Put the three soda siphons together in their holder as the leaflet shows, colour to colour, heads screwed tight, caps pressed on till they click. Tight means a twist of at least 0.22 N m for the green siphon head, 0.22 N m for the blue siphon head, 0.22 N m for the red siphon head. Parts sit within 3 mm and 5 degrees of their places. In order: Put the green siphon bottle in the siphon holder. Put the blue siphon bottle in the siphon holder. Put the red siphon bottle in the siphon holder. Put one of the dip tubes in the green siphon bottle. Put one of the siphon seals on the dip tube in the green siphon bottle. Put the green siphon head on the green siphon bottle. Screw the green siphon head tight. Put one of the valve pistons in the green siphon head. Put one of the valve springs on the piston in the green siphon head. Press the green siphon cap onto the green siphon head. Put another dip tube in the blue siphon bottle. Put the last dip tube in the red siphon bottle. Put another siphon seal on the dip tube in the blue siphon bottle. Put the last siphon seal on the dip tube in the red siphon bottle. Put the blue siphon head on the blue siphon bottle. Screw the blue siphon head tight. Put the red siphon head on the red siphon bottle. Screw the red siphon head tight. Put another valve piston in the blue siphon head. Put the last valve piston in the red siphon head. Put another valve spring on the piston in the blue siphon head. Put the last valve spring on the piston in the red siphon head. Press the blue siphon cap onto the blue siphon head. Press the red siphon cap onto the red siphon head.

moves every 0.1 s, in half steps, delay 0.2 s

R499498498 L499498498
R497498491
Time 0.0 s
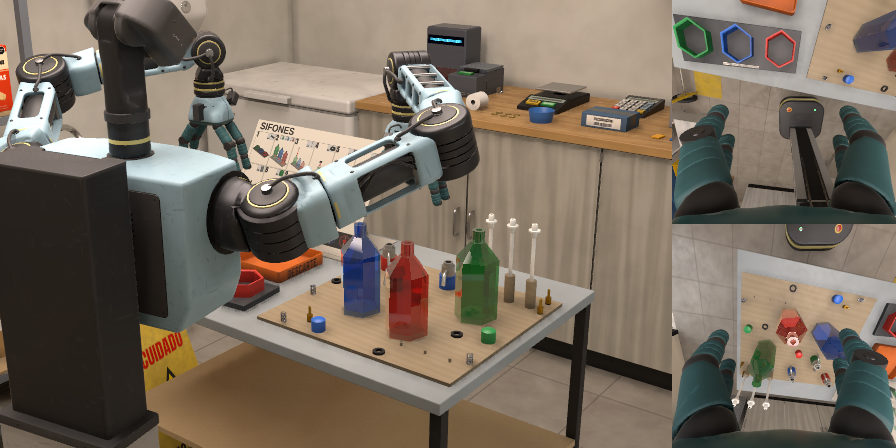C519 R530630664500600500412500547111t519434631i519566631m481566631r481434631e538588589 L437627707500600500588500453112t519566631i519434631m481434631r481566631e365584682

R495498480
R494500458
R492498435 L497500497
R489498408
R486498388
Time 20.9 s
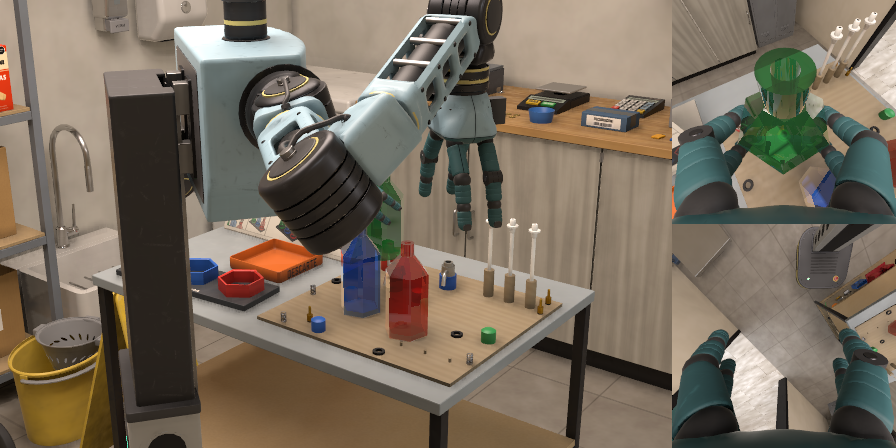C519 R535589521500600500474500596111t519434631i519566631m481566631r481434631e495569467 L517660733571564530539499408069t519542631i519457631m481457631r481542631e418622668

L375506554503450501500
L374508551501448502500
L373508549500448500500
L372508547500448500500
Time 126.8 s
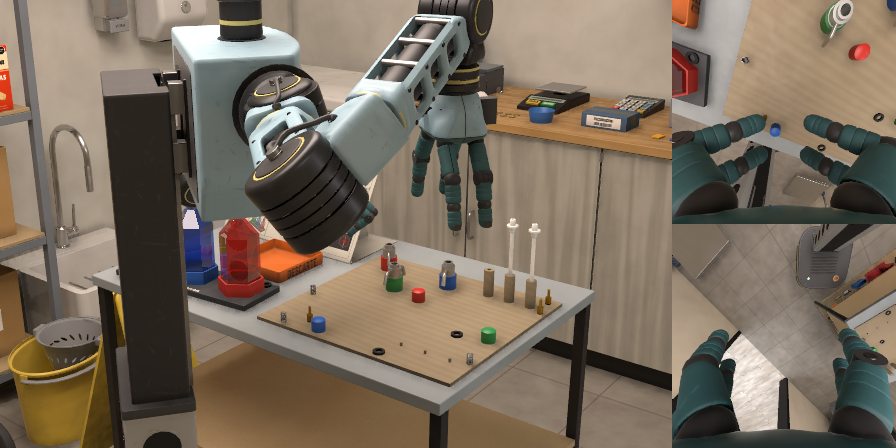C519 R533589522500600500475500597111t519434631i519566631m481566631r481434631e492569468 L504669703499600500595501469033t519525610i519476609m481476609r481524609e433626679

L594548435499548498500
L594548435499548498500
L596548437499548496500
L596546437499548496500
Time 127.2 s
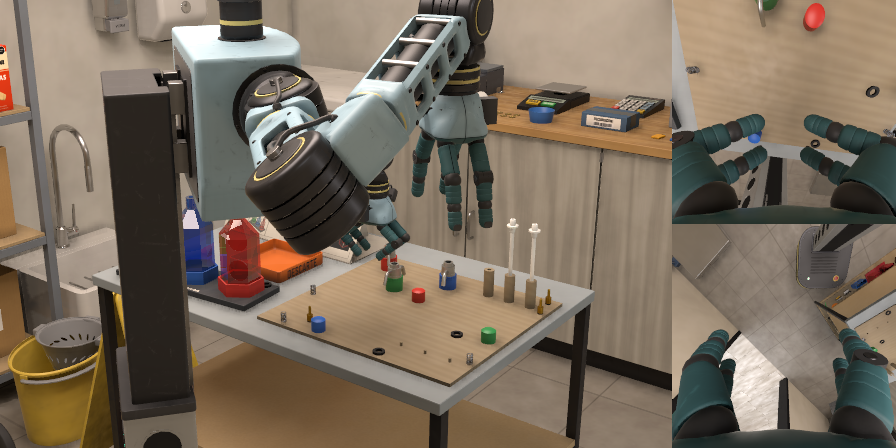C519 R533589522500600500475500597111t519434631i519566631m481566631r481434631e492569467 L518676693499600500585501447033t519525610i519475609m481476610r481524609e442628680

L596546437499548496500
L597546439499548498500
L595546439499546498500
L587542446501542497500
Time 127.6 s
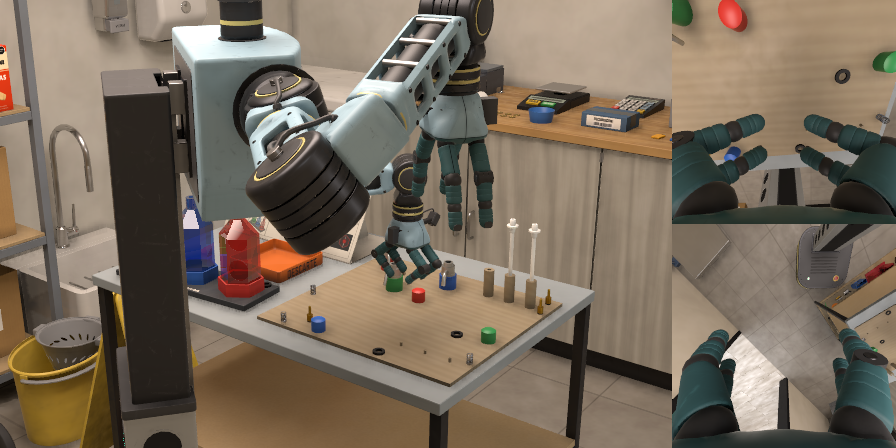C519 R533589522500600500475500597111t519434631i519566631m481566631r481434631e492569467 L536685681499600500565500424033t519525610i519475609m481476610r481524609e460631678

L573534453501536496500
L554524466501528496500
L534514477499518496500
L519508489499510498500
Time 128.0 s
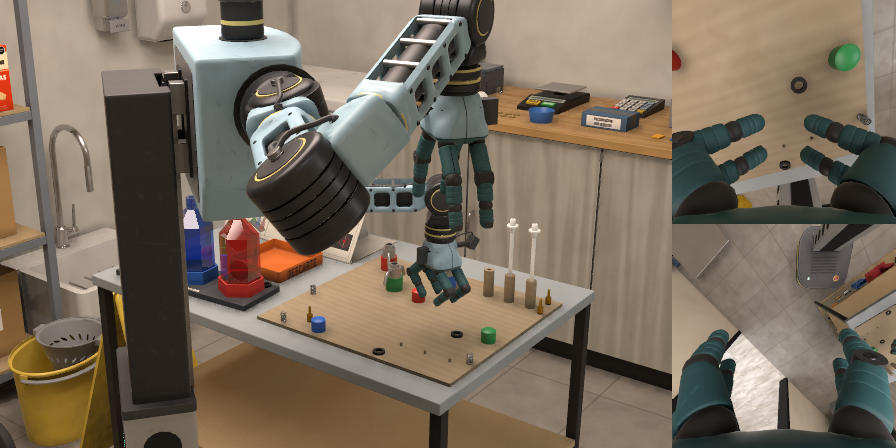C519 R533589521500600500475500597111t519434631i519566631m481566631r481434631e492569467 L549691673499600500547500412033t519525610i519475609m481476610r481524609e473630674

L509504495499506498500e511494502
L504502499e506496506
hold
hold
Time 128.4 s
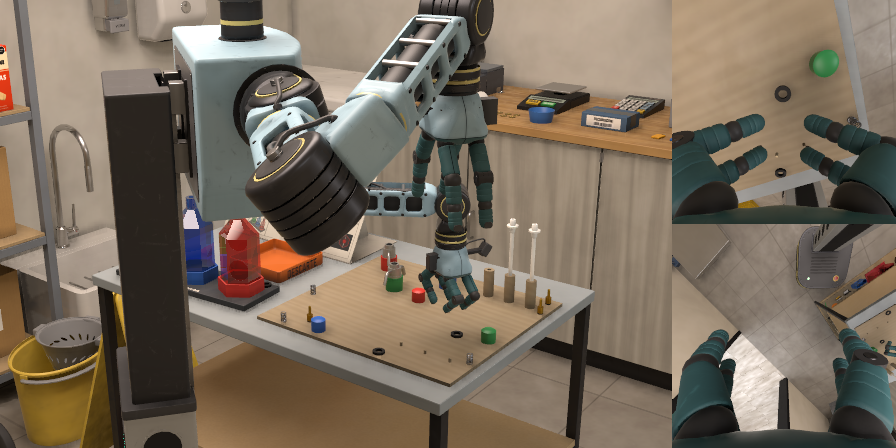C519 R533589521500600500475500597111t519434631i519566631m481566631r481434631e492569467 L551693671500600500543500410033t519525610i519475609m481476610r481524609e475629674

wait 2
L498506501
L498514501
L499530503
L499542504
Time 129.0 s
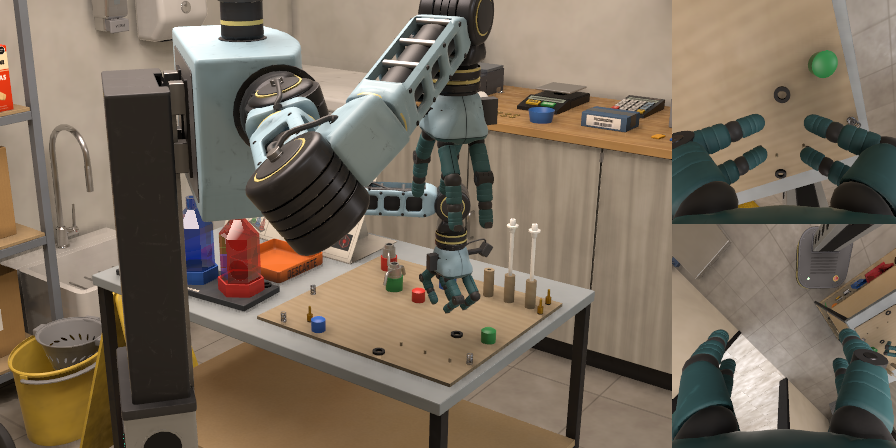C519 R533589521500600500475500597111t519434631i519566631m481566631r481434631e492569467 L551693671500600500543500410033t519525610i519475609m481476610r481524609e475629674

L499552504
L499558504
L499554504
L499546503
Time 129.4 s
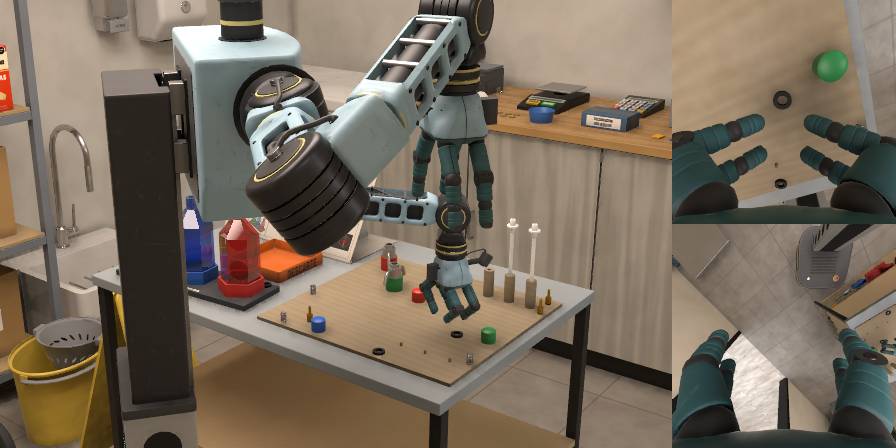C519 R533589521500600500475500597111t519434631i519566631m481566631r481434631e492569467 L552699671500600500543500410033t519525610i519475609m481476610r481524609e477629673

L499534503
L498522501
L498514501
hold
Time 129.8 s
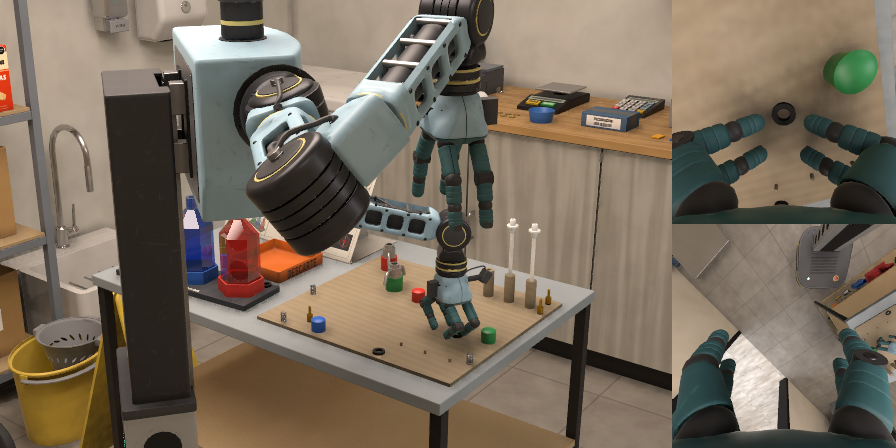C519 R533589521500600500475500597111t519434631i519566631m481566631r481434631e492569467 L552708672500600500543500410033t519525610i519475609m481476610r481524609e479629671

hold
hold
Lt500496500i500505500m500504500r500495500
L499500503
L499502503t500496500i500505500m500505500r500495500
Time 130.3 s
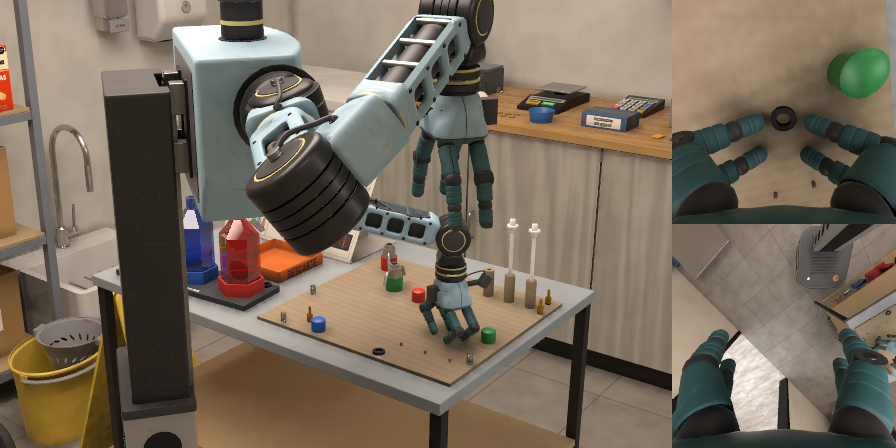C519 R533589521500600500475500597111t519434631i519566631m481566631r481434631e492569467 L552709672500600500543500410033t519525610i519475609m481476610r481524609e480629670

Lt500495500i500505500m500505500r500495500
Lt500495500i500505500m500505500r500495500
Lt500495500i500505500m500505500r500495500
Lt500499500i500503500m500505500r500495500
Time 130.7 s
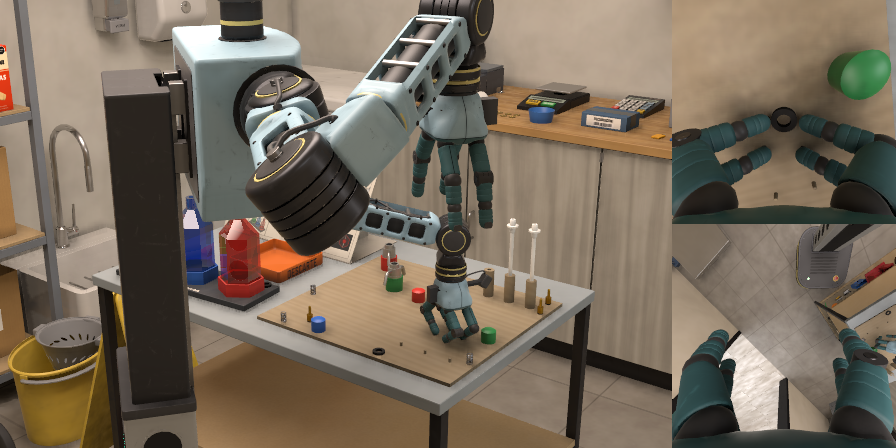C519 R533589521500600500475500597111t519434631i519566631m481566631r481434631e492569467 L552709672500600500543500410021t519519609i519482609m481481609r481518609e480629670

Li500500499m500505500r500495500
Lm500505500r500495500
Li500499500m500505500r500495500
Lm500505500r500495500
